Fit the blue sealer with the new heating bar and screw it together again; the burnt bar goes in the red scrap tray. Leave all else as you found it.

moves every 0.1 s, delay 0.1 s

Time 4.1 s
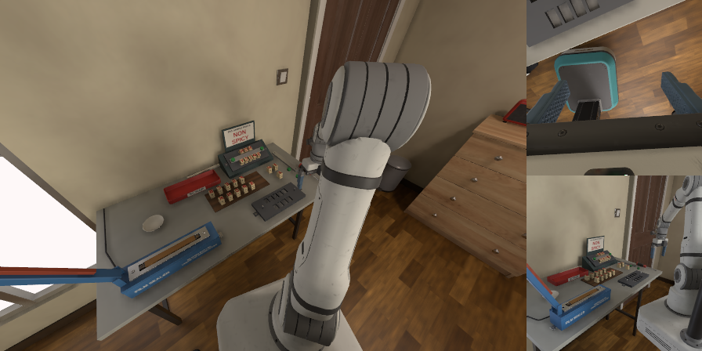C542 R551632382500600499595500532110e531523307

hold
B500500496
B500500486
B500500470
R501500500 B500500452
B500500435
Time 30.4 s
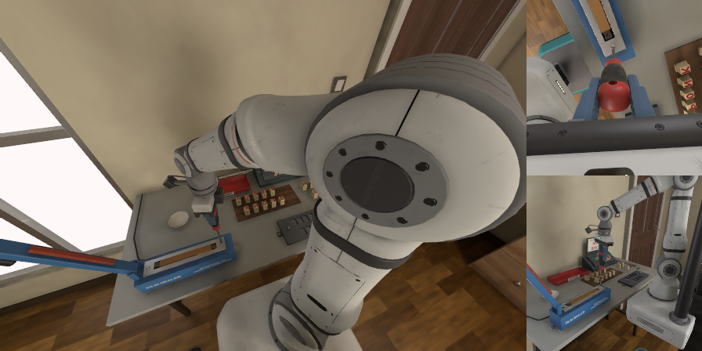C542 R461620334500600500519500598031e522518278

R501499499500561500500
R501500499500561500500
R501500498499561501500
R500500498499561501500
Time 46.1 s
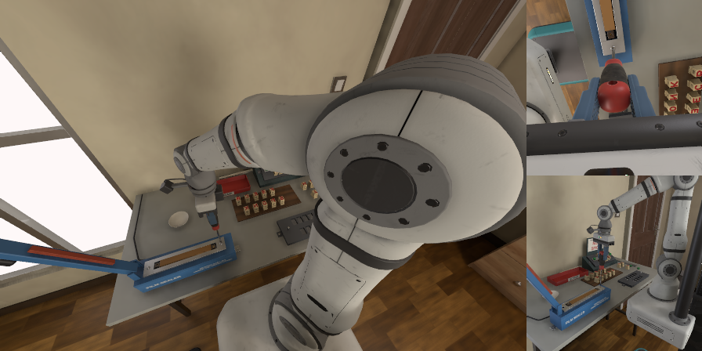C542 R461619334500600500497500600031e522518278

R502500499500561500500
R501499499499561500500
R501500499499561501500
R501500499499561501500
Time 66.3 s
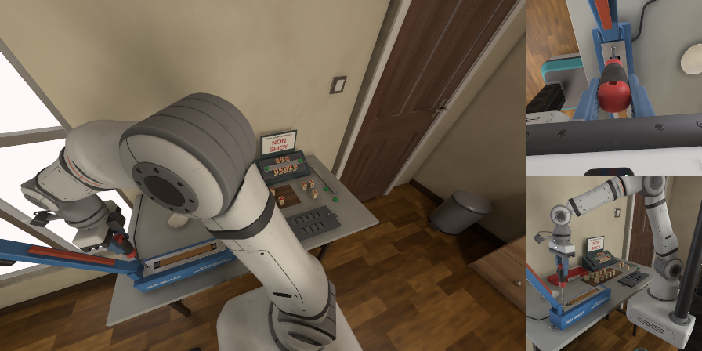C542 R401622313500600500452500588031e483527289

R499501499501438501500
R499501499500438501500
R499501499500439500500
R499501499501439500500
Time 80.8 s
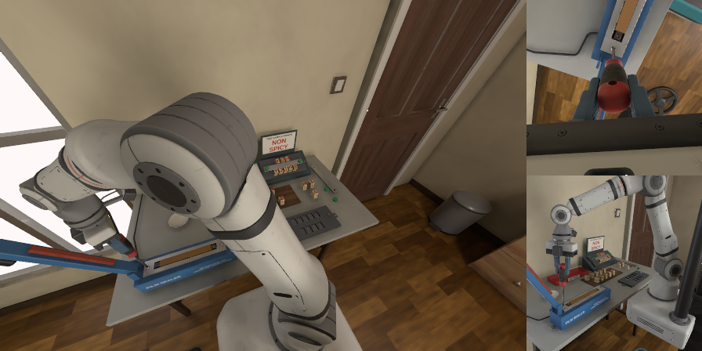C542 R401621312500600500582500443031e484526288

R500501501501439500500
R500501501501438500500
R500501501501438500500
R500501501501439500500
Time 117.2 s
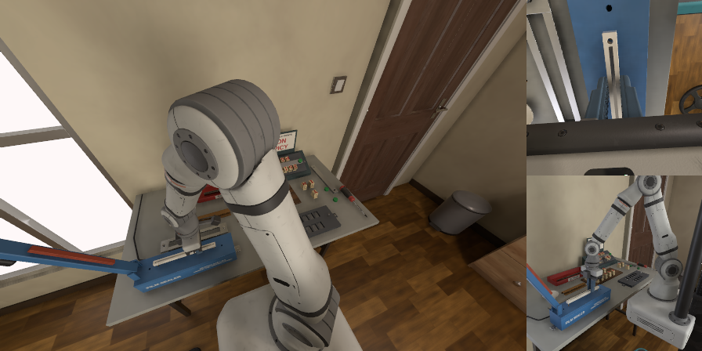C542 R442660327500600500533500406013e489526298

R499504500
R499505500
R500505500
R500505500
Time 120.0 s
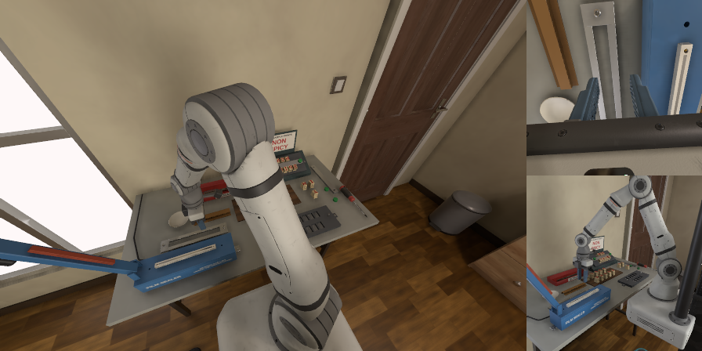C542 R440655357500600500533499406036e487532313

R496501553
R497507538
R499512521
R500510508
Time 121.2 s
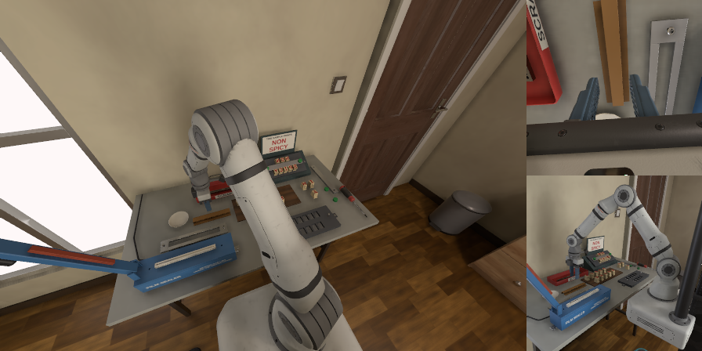C542 R438665378500600500533500406036e481543327

R501532499
R500525500
R500519500
R500514500
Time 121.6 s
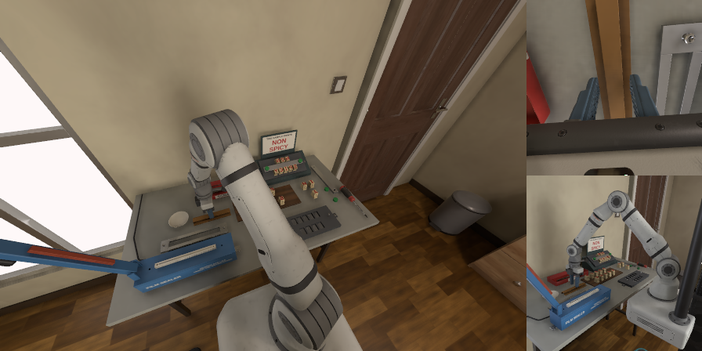C542 R438678378500600500533500406036e477549332

R500508499
R500502500
hold
R500500500500500500482
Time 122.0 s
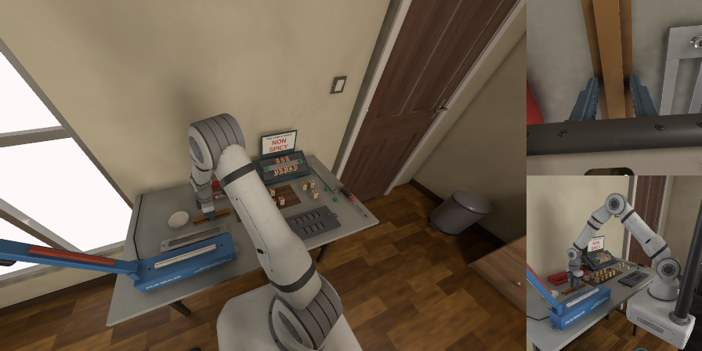C542 R438681378500600500533500406036e476550333

hold
hold
hold
hold
hold
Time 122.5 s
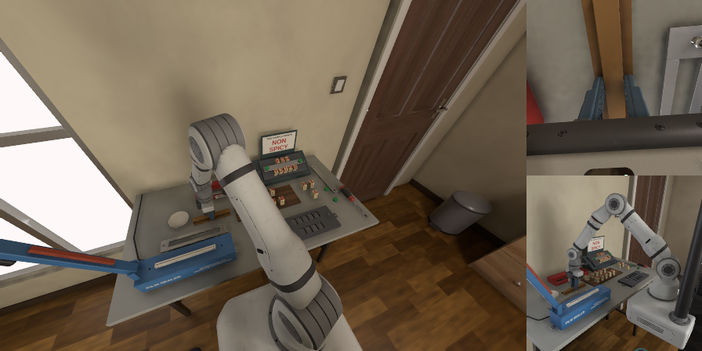C542 R438681377500600500533500406021e476550333

hold
R500500500500500500494
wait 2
R500485500
R500468499
R500451496
R499444489
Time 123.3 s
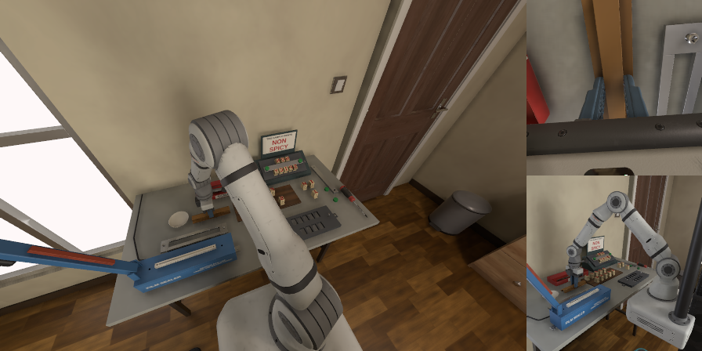C542 R438672377500600500533500406021e480543328

R496452471
R494468452
R492485440
R491495436
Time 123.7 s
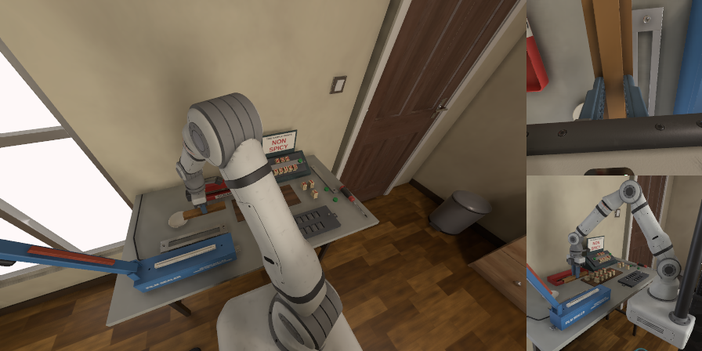C542 R436655363500600501533501406021e486532312

R491500434
R490501435
R491502438
R492505445
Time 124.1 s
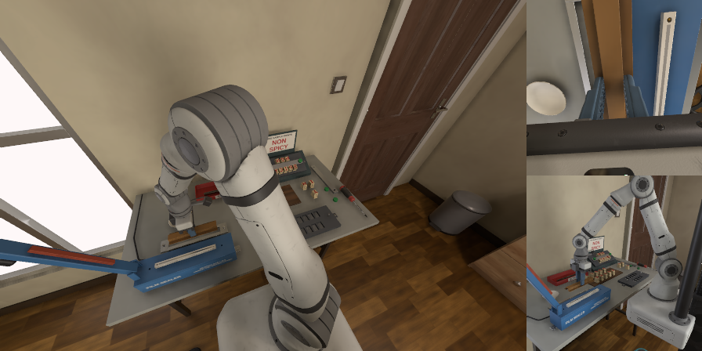C542 R432654335501600501533501406021e486528299

R495513465
R498521486
R499522498
R499517500
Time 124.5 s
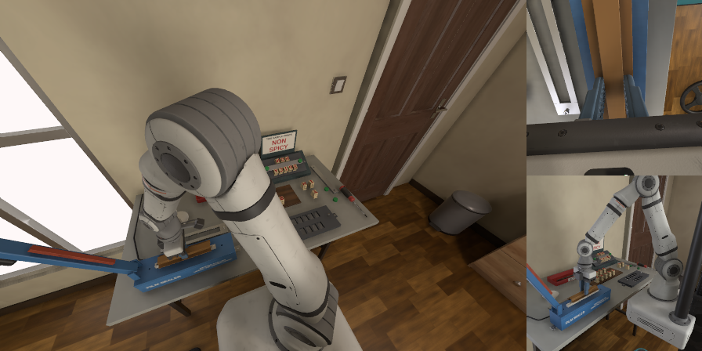C542 R431661323501600500534500406021e481529297

R500509500
R500503500
hold
hold
R500500500
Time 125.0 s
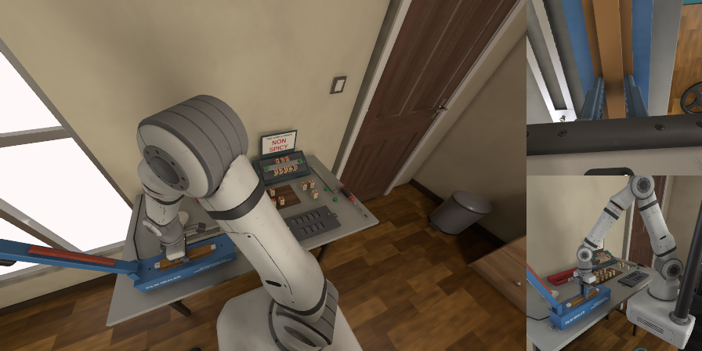C542 R430664323501600500534500406021e480530298

hold
hold
hold
R500500500500500500515
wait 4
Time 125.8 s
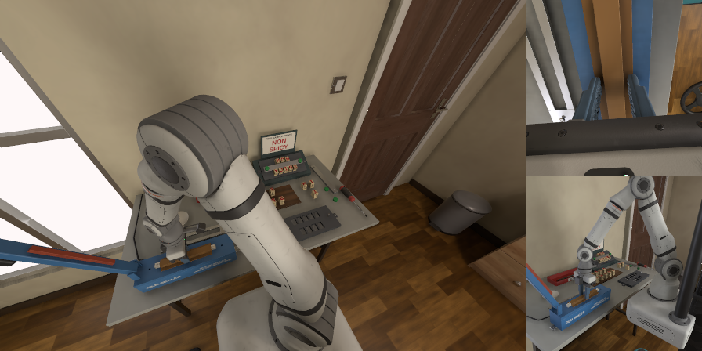C542 R430664323501600500534500406036e480530298

hold
R500495500
R500483501
R498476510500500501530
R495481532
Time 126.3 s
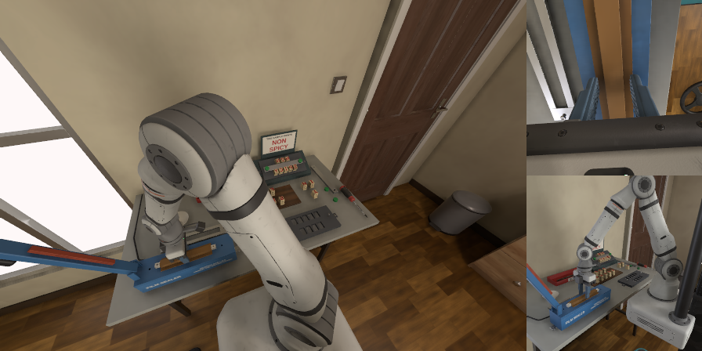C542 R430659323500600500534500406036e484528297

R492490551
R490497559
R492502551
R495509534
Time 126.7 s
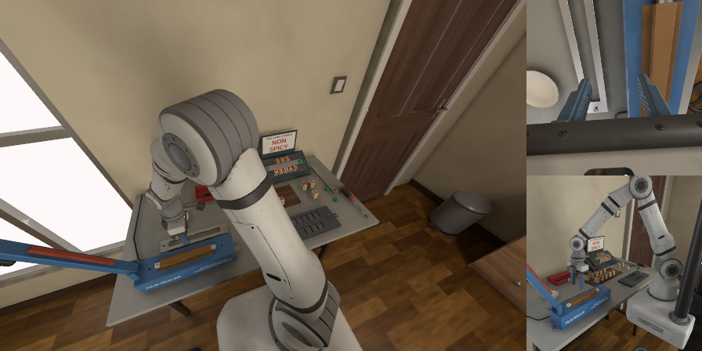C542 R427655344500600500533500406063e481532307

R497513518
R498508507
hold
hold
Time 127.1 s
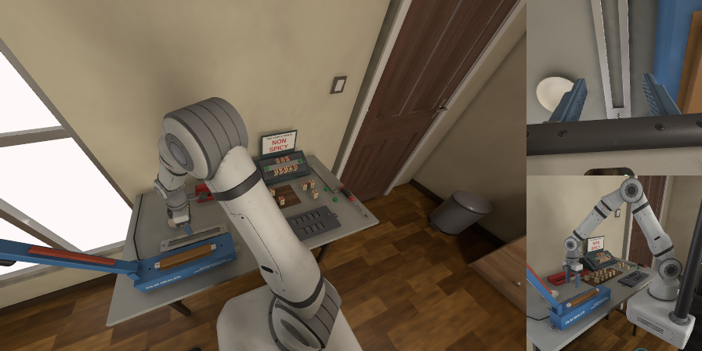C542 R426659351500600500533500406066e479535311

hold
R500511499
R501523499
R500534500
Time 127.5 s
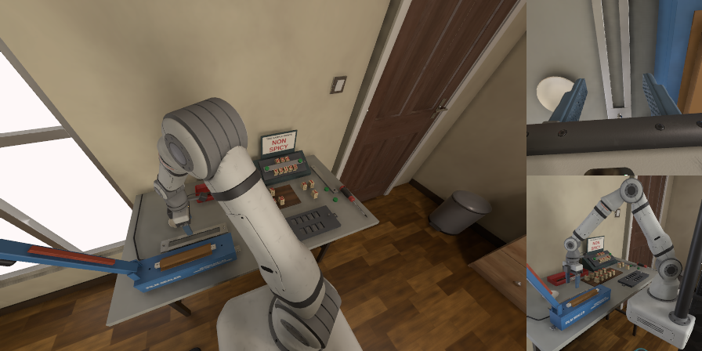C542 R426662351500600500533500406066e476537312

R500537500
R500533500
R500525500
R500519500
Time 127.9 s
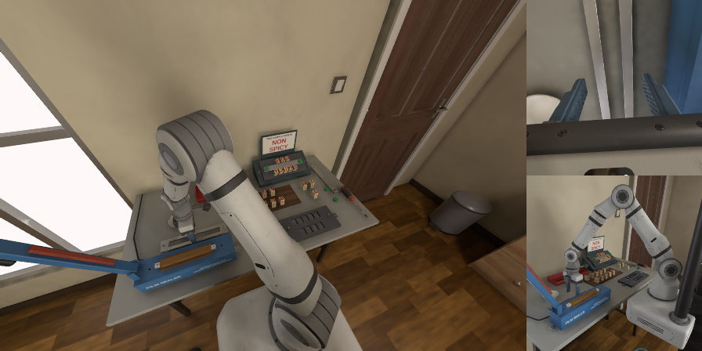C542 R426676351500600500534500406066e470544317

R501515500
R500509500
hold
hold
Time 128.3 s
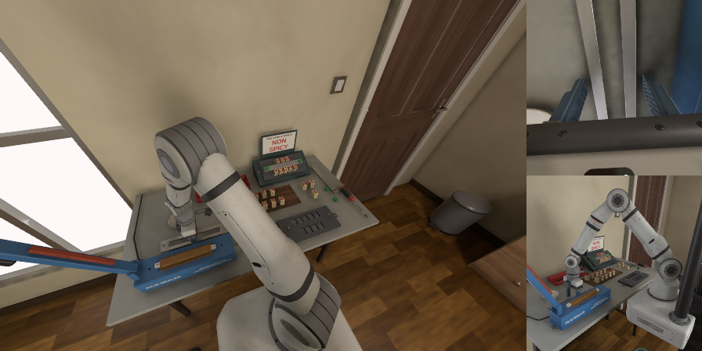C542 R426682351500600500534500406066e468546319

R500499500500500500460
R500500500500500500460
R500500500500500500460
R500500500500500500460
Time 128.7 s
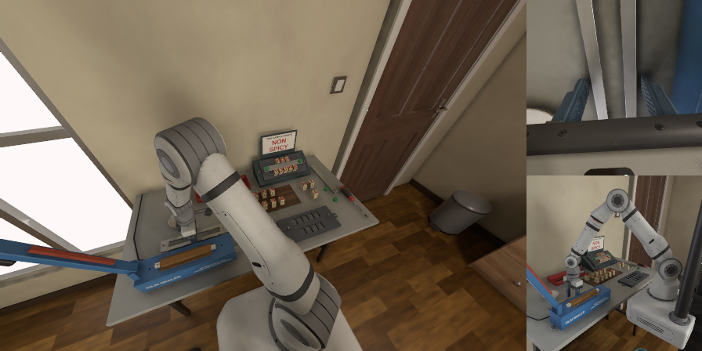C542 R426682351500600500533500406053e468546319

R500500500500500500460
R500500500500500500490
R500500500500500500490
R500500500500500500490
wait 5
R500484500
R500467500
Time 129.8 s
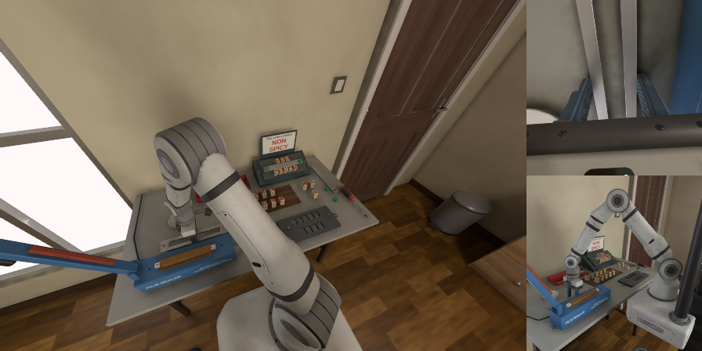C542 R426680351500600500534500406052e469545318

R501449498
R502440493
R504448475
R507464455
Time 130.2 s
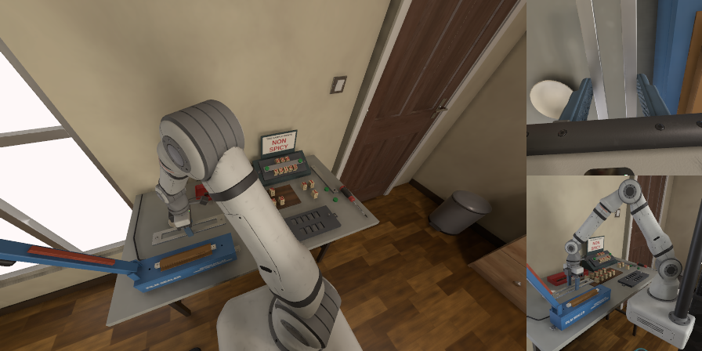C542 R427658346500600500533500406052e480533307

R509484442
R510498441
R508512458
R504520479
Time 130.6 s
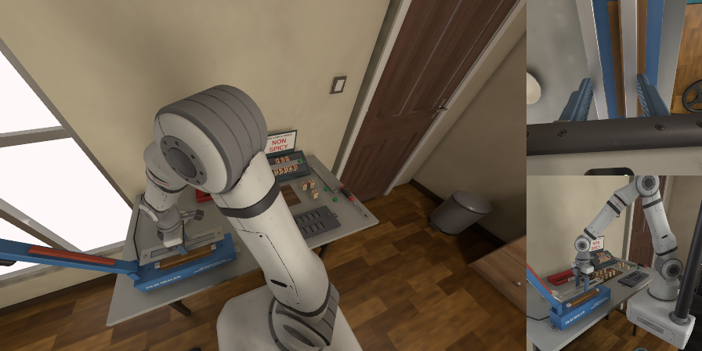C542 R430655325500600501534501406052e485527296

R501516494
hold
hold
R500499500
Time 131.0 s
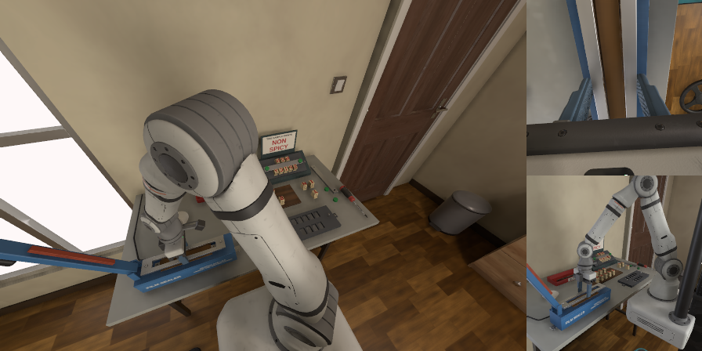C542 R430659323500600500533500406052e483528297

hold
R500501500
R501503500
R501504500
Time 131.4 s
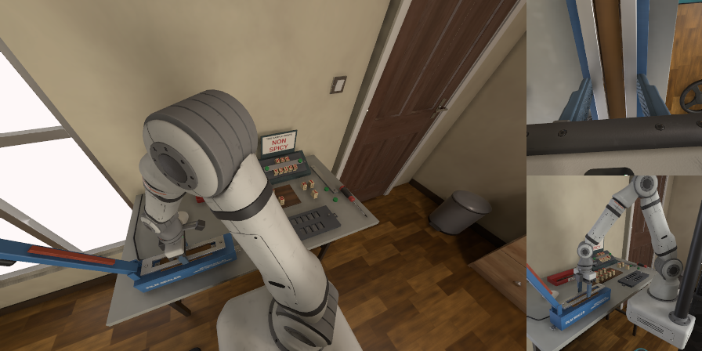C542 R431660323500600500533500406052e483529297

R500504500
R500504500
R500504500
R500504500
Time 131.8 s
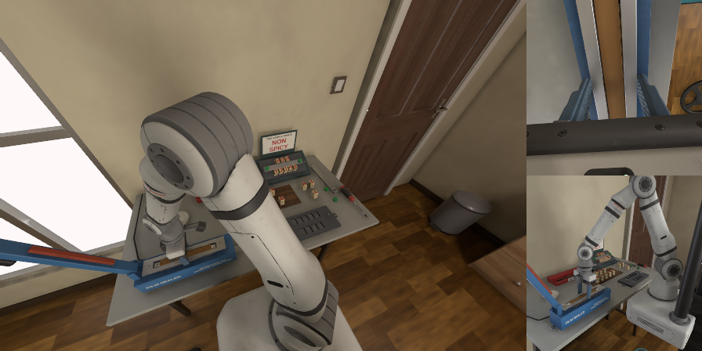C542 R431662323500600500533500406053e481529298

R501504500500500500490
R500504500500500500490
R500504500500500500490
R500504500
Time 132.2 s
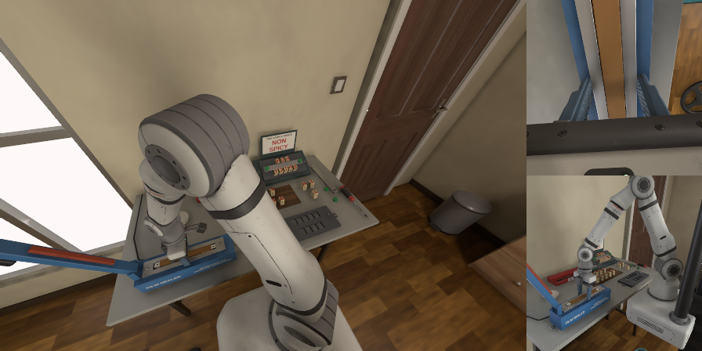C542 R430664323500600500533500406052e480530298

R500499500
hold
hold
hold
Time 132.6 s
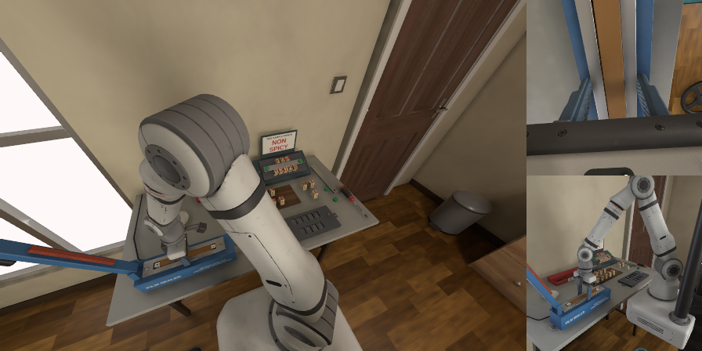C542 R431664323500600500533500406052e480530298

hold
hold
hold
R502499500
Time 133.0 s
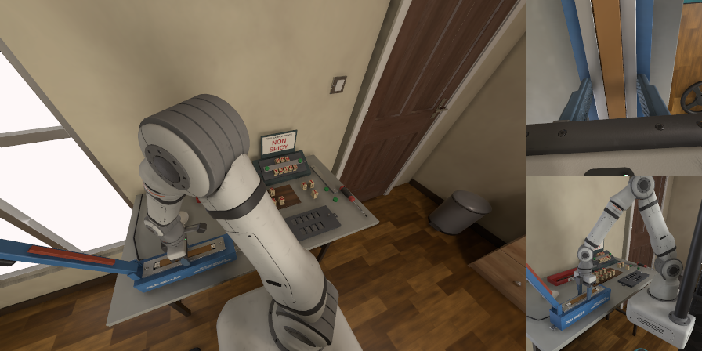C542 R431664323500600500533500406052e480530298

hold
hold
hold
R501500500500501500500
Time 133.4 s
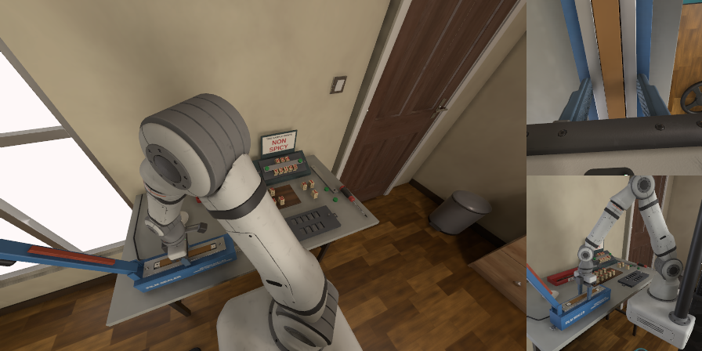C542 R431664323500600500533500406052e481530298

hold
R502499501
hold
hold
